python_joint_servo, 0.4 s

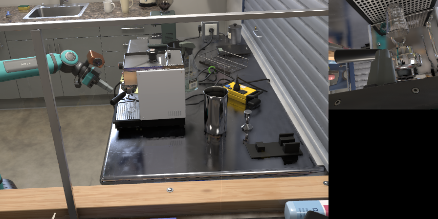R joints -25 -17 114 -46 50 61, 607 117 185, 75 -26 -60, 29 96 -5, 0. Base. Camera 567 -1562 959, 15 87 -47, 98 -19 -5
arm.servo_j([-0.436, -0.303, 1.992, -0.810, 0.876, 1.057])
arm.gripper.move(0.000)
base.move(0.000, 0.000, 0.000)

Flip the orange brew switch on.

arm.servo_j([-0.214, -0.191, 1.657, -0.137, 1.321, 0.383])
